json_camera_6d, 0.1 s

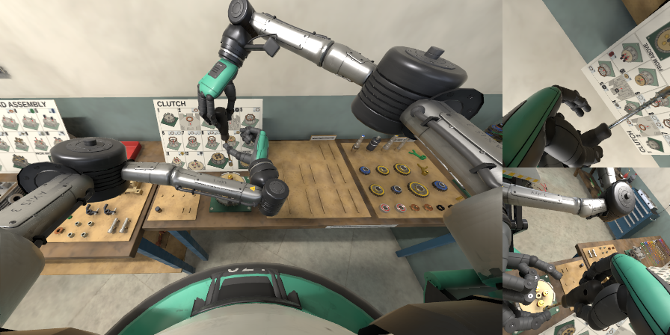R -79 -133 462, 1 63 78, -75 52 -41, 24, tips 15 28 124, 23 68 126, 4 66 125, -13 61 121, -28 62 109. L -44 -80 483, -78 -45 44, -62 61 -49, 56, tips 15 -11 124, 23 -83 126, 6 -82 125, -10 -41 66, -21 -39 59. Base. Head -3 51. Camera 595, 0 -62 -78
{"right": {"position": [-0.079, -0.133, 0.462], "rotation": [0.658, 0.584, -0.475, -0.753, 0.515, -0.410], "gripper": 0.024, "thumb": [0.015, 0.028, 0.124], "index": [0.023, 0.068, 0.126], "middle": [0.004, 0.066, 0.125], "ring": [-0.013, 0.061, 0.121], "little": [-0.028, 0.062, 0.109]}, "left": {"position": [-0.044, -0.080, 0.483], "rotation": [0.047, 0.655, 0.754, -0.622, 0.610, -0.491], "gripper": 0.056, "thumb": [0.015, -0.011, 0.124], "index": [0.023, -0.083, 0.126], "middle": [0.006, -0.082, 0.125], "ring": [-0.010, -0.041, 0.066], "little": [-0.021, -0.039, 0.059]}, "base": [0.000, 0.000, 0.000], "head": [-0.051, 0.888]}

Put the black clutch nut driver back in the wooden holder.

{"right": {"position": [-0.080, -0.133, 0.461], "rotation": [0.658, 0.584, -0.476, -0.753, 0.515, -0.409], "gripper": 0.009, "thumb": [0.019, 0.060, 0.110], "index": [0.020, 0.046, 0.118], "middle": [0.005, 0.055, 0.121], "ring": [-0.013, 0.061, 0.121], "little": [-0.028, 0.063, 0.109]}, "left": {"position": [-0.062, -0.091, 0.490], "rotation": [0.048, 0.655, 0.754, -0.623, 0.610, -0.490], "gripper": 0.056, "thumb": [0.015, -0.011, 0.124], "index": [0.023, -0.083, 0.126], "middle": [0.006, -0.083, 0.126], "ring": [-0.010, -0.040, 0.066], "little": [-0.021, -0.039, 0.059]}, "base": [0.000, 0.000, 0.000], "head": [-0.053, 0.886]}
